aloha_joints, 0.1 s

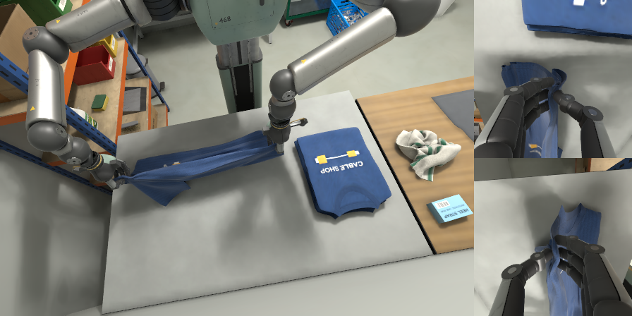R joints 79 78 -88 88 -80 -2 -80, 453 -553 983, 0 -1 -100, -100 1 0, 4, tips 0 -9 142, 23 11 145, 0 12 146, -23 10 145. L joints 98 16 -114 108 -66 0 0, 447 44 976, 0 0 -100, 100 -1 0, 3, tips 0 9 143, 23 -7 145, 0 -12 146, -23 -9 145. Torso joints 848. Base. Camera 817 -100 1709, -43 -1 -90, 18 98 -10
[1.712, 0.283, -1.995, 1.888, -1.160, 0.006, -0.007, 0.02, 0.000, 0.009, 0.143, 0.023, -0.007, 0.145, 0.000, -0.012, 0.146, -0.023, -0.009, 0.145, 1.375, 1.358, -1.544, 1.528, -1.403, -0.042, -1.399, 0.03, 0.000, -0.009, 0.142, 0.023, 0.011, 0.145, 0.000, 0.012, 0.146, -0.023, 0.010, 0.145, 0.848, 0.000, 0.000, 0.000]

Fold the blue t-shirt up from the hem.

[1.733, 0.294, -1.972, 1.956, -1.182, 0.011, 0.048, 0.00, 0.000, 0.003, 0.140, 0.023, -0.007, 0.145, 0.000, -0.005, 0.144, -0.023, -0.007, 0.145, 1.392, 1.413, -1.525, 1.603, -1.440, -0.039, -1.378, 0.00, 0.000, -0.004, 0.140, 0.023, 0.008, 0.144, 0.000, 0.008, 0.144, -0.023, 0.009, 0.145, 0.848, 0.000, 0.000, 0.000]
